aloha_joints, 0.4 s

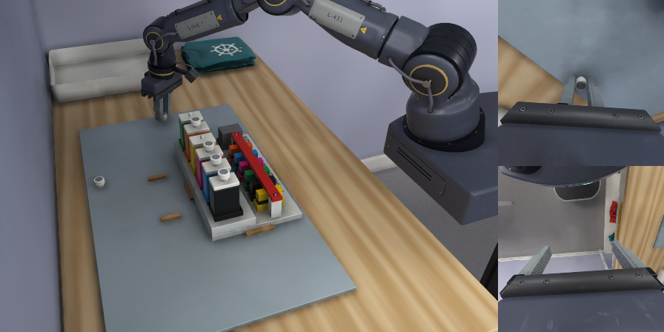R joints -57 19 -6 91 -11 86 53, 308 26 381, 0 0 -100, 0 100 0, 110. L joints 35 63 -34 39 21 60 -13, 504 664 34, 10 8 -99, -65 76 -1, 20. Torso joints 563. Base. Camera -573 817 644, 76 -28 -59, -35 -94 0
[0.610, 1.099, -0.600, 0.684, 0.359, 1.051, -0.233, 0.18, -0.997, 0.328, -0.109, 1.588, -0.183, 1.505, 0.927, 1.00, 0.563, 0.000, 0.000, 0.000]

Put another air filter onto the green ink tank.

[0.521, 0.851, -0.657, 0.978, 0.346, 1.024, -0.322, 0.09, -0.997, 0.328, -0.108, 1.586, -0.183, 1.506, 0.927, 1.00, 0.562, 0.000, 0.000, 0.000]
